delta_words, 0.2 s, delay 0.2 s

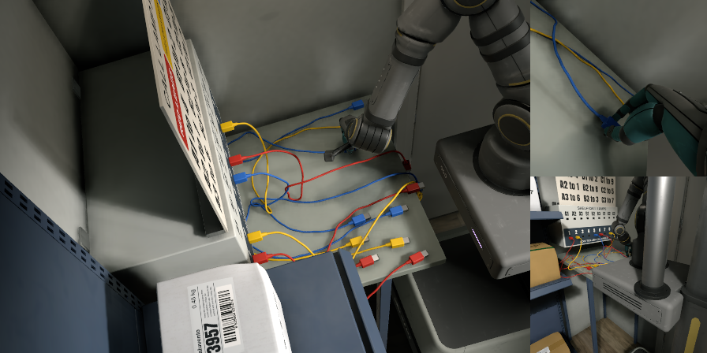R 18 1015 700, -6 100 2, -15 -2 99, 4, tips 13 28 105, 13 51 106, 6 38 53. Base. Camera 1883, -14 84 53, 99 17 0

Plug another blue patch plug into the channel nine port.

R right 13 down 10 near 26 tipnear 1 close 4t501515495i502485495m500500500
